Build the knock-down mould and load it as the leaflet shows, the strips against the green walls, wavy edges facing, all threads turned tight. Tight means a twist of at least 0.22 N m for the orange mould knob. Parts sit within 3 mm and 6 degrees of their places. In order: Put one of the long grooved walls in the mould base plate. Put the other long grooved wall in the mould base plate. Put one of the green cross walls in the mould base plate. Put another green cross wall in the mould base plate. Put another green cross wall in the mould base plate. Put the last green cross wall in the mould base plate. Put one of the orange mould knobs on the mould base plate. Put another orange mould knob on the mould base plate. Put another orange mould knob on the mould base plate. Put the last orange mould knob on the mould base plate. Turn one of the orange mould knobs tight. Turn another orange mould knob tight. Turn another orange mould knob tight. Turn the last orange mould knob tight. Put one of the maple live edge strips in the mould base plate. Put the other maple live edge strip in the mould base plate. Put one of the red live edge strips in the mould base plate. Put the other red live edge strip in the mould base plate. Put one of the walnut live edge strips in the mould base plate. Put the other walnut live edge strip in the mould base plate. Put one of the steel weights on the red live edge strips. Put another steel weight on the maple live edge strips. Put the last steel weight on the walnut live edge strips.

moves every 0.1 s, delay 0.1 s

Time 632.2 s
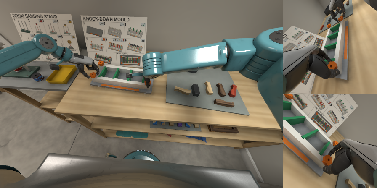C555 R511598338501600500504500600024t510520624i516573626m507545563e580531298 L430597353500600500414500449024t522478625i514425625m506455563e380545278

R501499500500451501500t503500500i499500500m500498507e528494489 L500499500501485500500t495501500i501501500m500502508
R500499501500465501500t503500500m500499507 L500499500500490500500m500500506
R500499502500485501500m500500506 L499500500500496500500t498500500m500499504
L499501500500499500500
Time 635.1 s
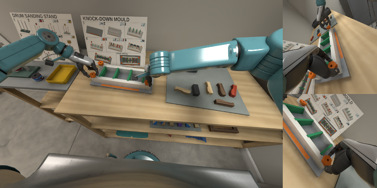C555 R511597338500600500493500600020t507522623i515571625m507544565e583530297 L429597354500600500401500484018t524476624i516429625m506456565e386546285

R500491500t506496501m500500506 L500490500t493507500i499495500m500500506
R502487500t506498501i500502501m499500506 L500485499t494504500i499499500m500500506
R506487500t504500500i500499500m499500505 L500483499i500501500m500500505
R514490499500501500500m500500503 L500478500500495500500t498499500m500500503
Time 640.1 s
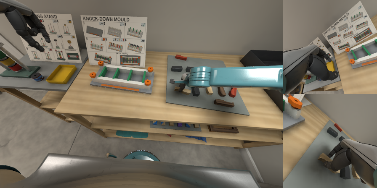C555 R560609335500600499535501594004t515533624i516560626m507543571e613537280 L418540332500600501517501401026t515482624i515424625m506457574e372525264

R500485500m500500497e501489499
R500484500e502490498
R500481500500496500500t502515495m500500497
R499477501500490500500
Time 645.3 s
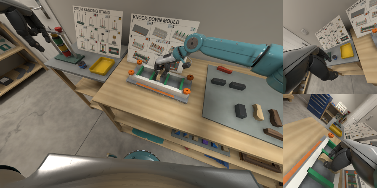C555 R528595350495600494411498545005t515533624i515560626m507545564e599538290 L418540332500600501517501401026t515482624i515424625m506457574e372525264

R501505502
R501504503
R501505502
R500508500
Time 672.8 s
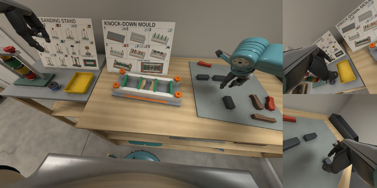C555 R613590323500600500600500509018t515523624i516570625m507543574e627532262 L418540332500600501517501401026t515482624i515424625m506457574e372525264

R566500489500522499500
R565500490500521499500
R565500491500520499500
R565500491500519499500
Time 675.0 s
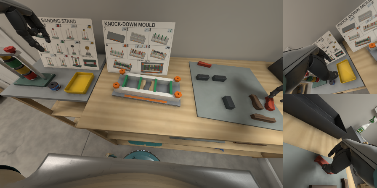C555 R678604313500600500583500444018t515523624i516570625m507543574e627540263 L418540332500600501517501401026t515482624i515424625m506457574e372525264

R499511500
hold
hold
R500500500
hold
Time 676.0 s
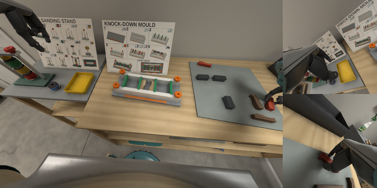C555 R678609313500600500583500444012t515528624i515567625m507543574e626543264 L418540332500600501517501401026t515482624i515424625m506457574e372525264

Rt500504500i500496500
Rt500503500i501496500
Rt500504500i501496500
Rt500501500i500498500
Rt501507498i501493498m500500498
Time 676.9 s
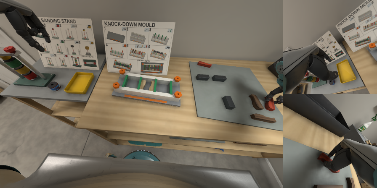C555 R678609313500600500583500443004t515533624i515561625m507543571e625543264 L418540332500600501517501401026t515482624i515424625m506457574e372525264

R500485500m500500497
R500484500m500500497
R500483500500499500500
R499479500500496500500m500500497
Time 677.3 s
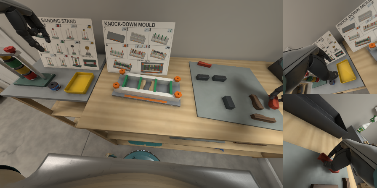C555 R678603314500600500583500444004t515533624i515561625m507544568e626541263 L418540332500600501517501401026t515482624i515424625m506457574e372525264

R493474500500491500500
R485470501500486500500m500500497e512483476
R472474503500480500500
R458483505500474500500
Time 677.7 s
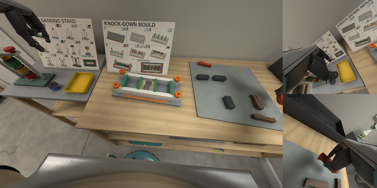C555 R673592314500600500591500457004t515533624i515561625m507544565e630535256 L418540332500600501517501401026t515482624i515424625m506457574e372524264

R449491506500469501500m500501498
R447497506500467501500
R447500506500466501500
R449501506499466501500
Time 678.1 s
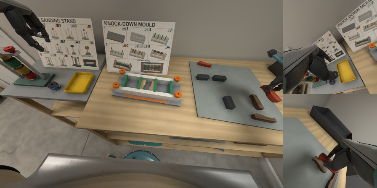C555 R652588316501600501600499501004t515533624i515561625m507545563e634533244 L418540332500600501517501401026t515482624i515424625m506457574e372525264

R451501506499466500500
R453500506500466500500
R454500506500466501500
R455500506500466501500
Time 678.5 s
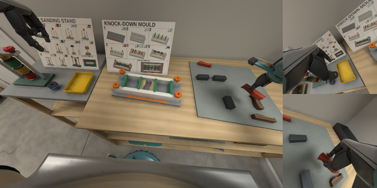C555 R632588319501600500587499549004t515533624i515561625m507545562e636534238 L418540332500600501517501401026t515482624i515424625m506457574e372525264

R456501505500465501500
R457501505500465501500
R457500505500466501500e501496500
R456500506500466501500
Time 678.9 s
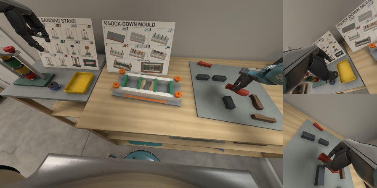C555 R613588321501600500552499585004t515533624i515561625m507545562e636535235 L418540332500600501517501401026t515482624i515424625m506457574e372525264

R457500506500466501500
R457501505500466501500
R457500506500466500500
R456500506500466500500
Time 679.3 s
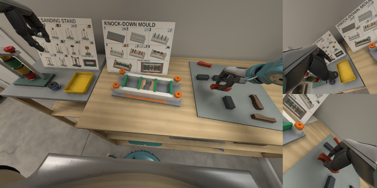C555 R595588323500600500505500600004t515533624i515561625m507545562e636534238 L418540332500600501517501401026t515482624i515424625m506457574e372525264

R455500506500466501500
R455500506500466501500
R454500506500466500500
R452500506500466500500e487494534
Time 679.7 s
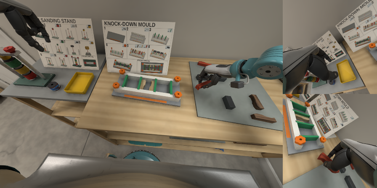C555 R576588326500600500456500590004t515533624i515561625m507545562e633533247 L418540332500600501517501401026t515482624i515424625m506457574e372525264

R450500506500466501500e482494539
R448500506500466500500
R448500506500467500500
R448500506500470500500
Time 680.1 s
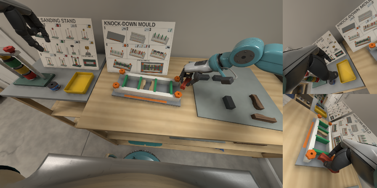C555 R554588328500600500418500557004t515533624i515561625m507545562e626531263 L418540332500600501517501401026t515482624i515424625m506457574e372524264

R453502506501474501500
R459505505501479501500e472505530
R470510503500485500500
R483514502500491500500
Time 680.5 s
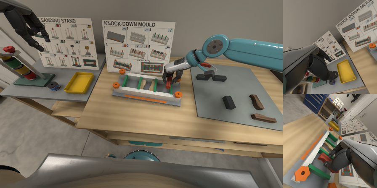C555 R535590331500600500403500525004t515533624i515561625m507545562e614533279 L418540332500600501517501401026t515482624i515424625m506457574e372525264

R493514501500495500500
R498510500
R500505500
R500502500
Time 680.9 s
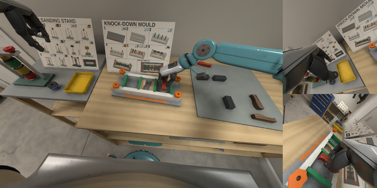C555 R532595331500600500402500519004t515533624i515561625m507545562e609536283 L418540332500600501517501401026t515482624i515424625m506457574e372525264

hold
hold
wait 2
R501499501495501502500
R502500501491503504500
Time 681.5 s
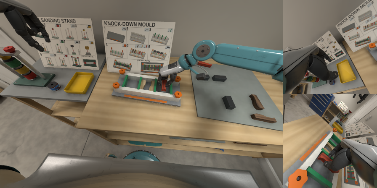C555 R532595331500600499402500519004t515533624i515561625m507545562e609536283 L418540332500600501517501401026t515482624i515424625m506457574e372525264

R501503500493502504500
R500506500
R500505502
R501504503
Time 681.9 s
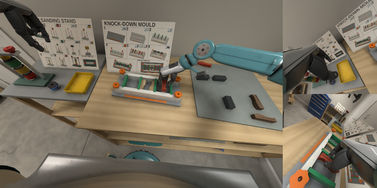C555 R532596331495599491402497521004t515533624i515561625m507545562e609539283 L418540332500600501517501401026t515482624i515424625m506457574e372525264

R501505502
R500508501501500499500
R499510499503501499500
R499510498506501499500
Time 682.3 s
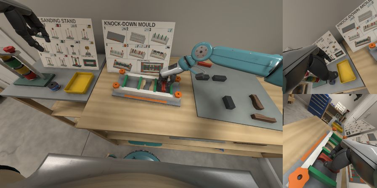C555 R532599332496600492402498521004t516533624i515561625m507545562e608540284 L418540332500600501517501401026t515482624i515424625m506457574e372525264

R500511498508500499500
R500511497508500498500e504498497
R500511498e502499498
R500509499e500502500
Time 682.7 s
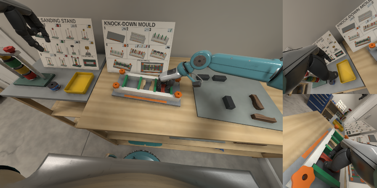C555 R532604331498600502402498522004t515533624i515561625m507545562e610541282 L418540332500600501517501401026t515482624i515424625m506457574e372525264

R500507500e499503500
R500505500
hold
hold
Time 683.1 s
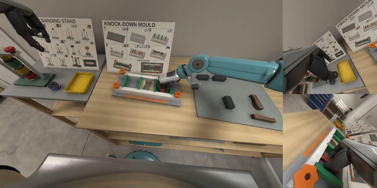C555 R532607331498600503402498522004t515533624i515561625m507545562e610542282 L418540332500600501517501401026t515482624i515424625m506457574e372525264

hold
Rt502511497i502489496
Rt501504499i501496499
Rt500499500i500501500
Rt500499500i500501500
Rt500498500i500502500
Rt500498500i500502500
Rt500498500
Rm500499502
Rm500499506
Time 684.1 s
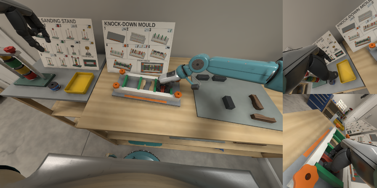C555 R532607331498600503402498522010t515530624i516565626m507545562e610542282 L418540332500600501517501401026t515482624i515424625m506457574e372525264

Rm499500507
Rt500499500m499500506
R500497500m500500502
R500495500m500500502
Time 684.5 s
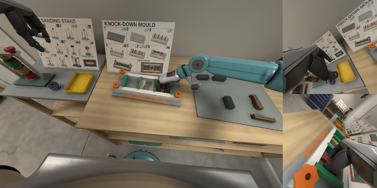C555 R532607331498600503402498522010t515529624i516565626m506544569e610542282 L418540332500600501517501401026t515482624i515424625m506457574e372525264

R500491500m500500502
R500489500
R499489500m500500502
R500491500500497500500m500500502
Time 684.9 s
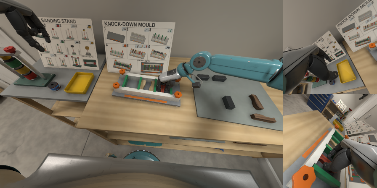C555 R532603331498600503402498522010t515529624i516565626m506543572e610541282 L418540332500600501517501401026t515482624i515424625m506457574e372525264

R502495501500484500500m500500502
R505499502500471499500
R505500503500464499500
R504500503500462499500e473505519
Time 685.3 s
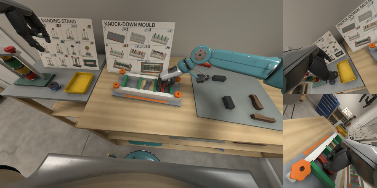C555 R533601332498600502400498500010t515529624i516565626m506543574e608542284 L418540332500600501517501401026t515482624i515424625m506457574e372525264

R504500502500462499500e469502520
R505500503500462499500e466501519
R505500503500462499500e463500518
R505501503500462498500e461498517
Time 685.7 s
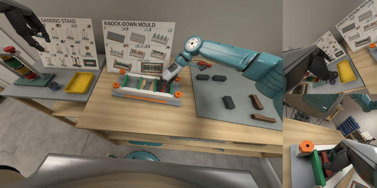C555 R535601333498600501415499447010t515529624i516565626m506543574e596544292 L418540332500600501517501401026t515482624i515424625m506457574e372525264

R505500503500462498500
R505501502500465498500
R503504501500478498500
R502507501501491498500
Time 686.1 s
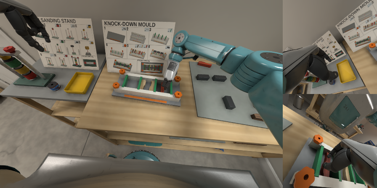C555 R537601333498600499454499411010t515529624i516565626m506543574e580544298 L418540332500600501517501401026t515482624i515424625m506457574e372525264

R501509501
R500509501
R499509500
R498508500
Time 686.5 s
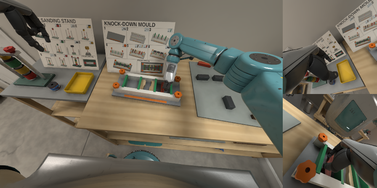C555 R538604334500600500462500408010t515529624i516565626m506543574e577545298 L418540332500600501517501401026t515482624i515424625m506457574e372525264

R494506501
R488504502
R485502503
R486501503
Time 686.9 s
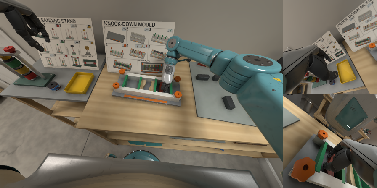C555 R535606334500600500462500408010t515529624i516565626m506543574e574547299 L418540332500600501517501401026t515482624i515424625m506457574e372525264

R489500502
R492500501
R496500501
R498500501
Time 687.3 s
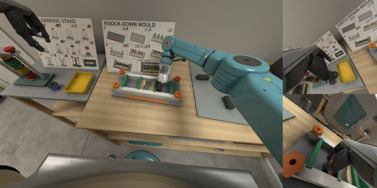C555 R530607335500600500462500408010t516529624i516565626m506543574e569547299 L418540332500600501517501401026t515482624i515424625m506457574e372525264

R500499500t499500500
R502498500
R503492500i499500499
R503485499t499500500e506489501
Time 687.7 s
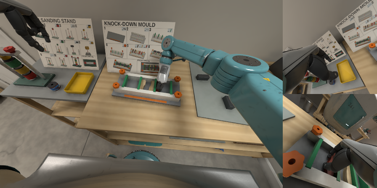C555 R530606335500600500462500408010t516529624i516565626m506543574e569547299 L418540332500600501517501401026t515482624i515424625m506457574e372525264

R502481499e506487501
R501480500
R500486500i500500501
R500491500
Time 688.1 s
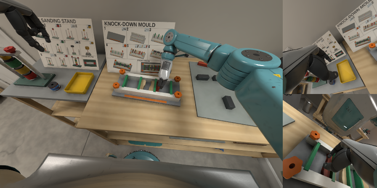C555 R531599335500600500462500408010t515529624i515565625m506543574e571543300 L418540332500600501517501401026t515482624i515424625m506457574e372525264

hold
R500499500
hold
hold
R504492502500506500500t500495500i500505500
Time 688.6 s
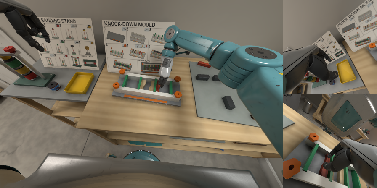C555 R531597335500600500461500408010t515529624i515565626m506543574e572541300 L418540332500600501517501401026t515482624i515424625m506457574e372525264

R510484504500514500500t500492500i500509500
R522483508500521500500
R531488512500527500500
R535493514500531500500e538496489
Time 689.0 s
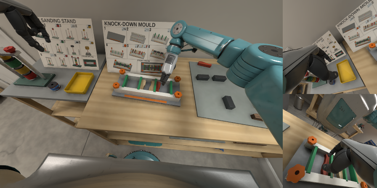C555 R536592337500600500446500416021t515522624i515572626m506543574e579540298 L418540332500600501517501401026t515482624i515424625m506457574e372525264

R535497514500533500500e538497487
R534499513500534501500e538498485
R533500513500534501500
R532500512500534500500
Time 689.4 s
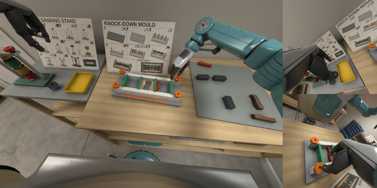C555 R550590342500600500413500450023t515521624i515574626m506543574e595538293 L418540332500600501517501401026t515482624i515424625m506457574e372525264

R530500512500534500500
R529501511500534500500
R529501511500533500500e526496480
R529500511500533500500e524494479
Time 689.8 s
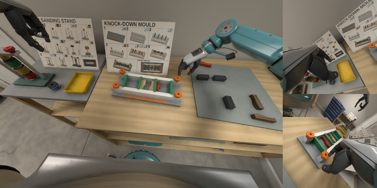C555 R563590348500600500400500499023t515521624i515574626m506543574e608539284 L418540332500600501517501401026t515482624i515424625m506457574e372525264

R529499511500534500500e522494479
R528500511500534500500e519495481
R528500511501534500500e517494482
R528500511501534500500e515493483
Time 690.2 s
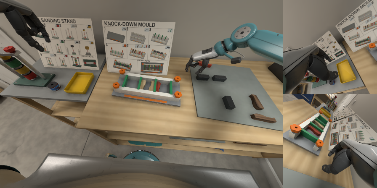C555 R576590352500600499412501547023t515521624i515574626m506543574e617536276 L418540332500600501517501401026t515482624i515424625m506457574e372525264

R528499511500534500500e511491486
R528500511500534500500
R528500511500534500500
R529500511500534500500
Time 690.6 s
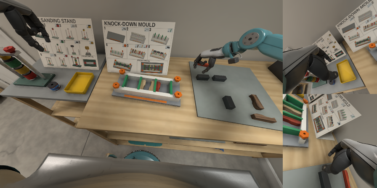C555 R588590357500600499445501584023t515521624i515574626m506543574e622533270 L418540332500600501517501401026t515482624i515424625m506457574e372525264

R530500512500534500500
R531500512500534500500
R532500512500535500500e495492506
R534500513500535500500e492491509
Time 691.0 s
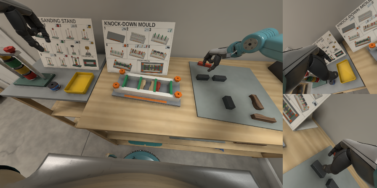C555 R600590362500600499492501600023t515521624i515574626m506543574e622530269 L418540332500600501517501401026t515482624i515424625m506457574e372525264

R535500515501534499500
R535501514500531499500
R533500513500528499500
R528500511500522499500
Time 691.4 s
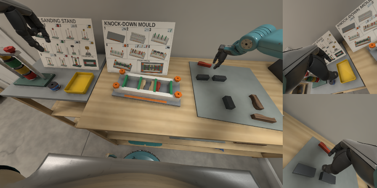C555 R615590367500600500539500592023t515521624i515574626m506543574e618528274 L418540332500600501517501401026t515482624i515424625m506457574e372525264

R521501508500515500500
R511501505500508500500
hold
hold
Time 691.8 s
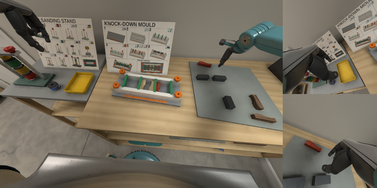C555 R624590371499600500560501580023t515521624i515574626m506543574e614530279 L418540332500600501517501401026t515482624i515424625m506457574e372525264

hold
B499496504
B498485515
R501500499 B497470530
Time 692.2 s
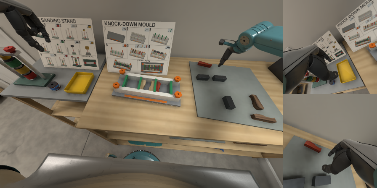C555 R624590371500600500560500580023t515521624i515574626m506543574e614530279 L418540332500600501517501401026t515482624i515424625m506457574e373525264

B496456543
B495448552
B495446554
B496450550
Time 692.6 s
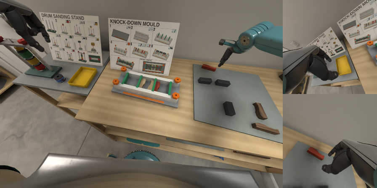C555 R624590371500600500560500580023t515521624i515574626m506543574e614530279 L418540332500600501517501401026t515482624i515424625m506457574e372525264

B497458542
B498471529
B499487514
hold
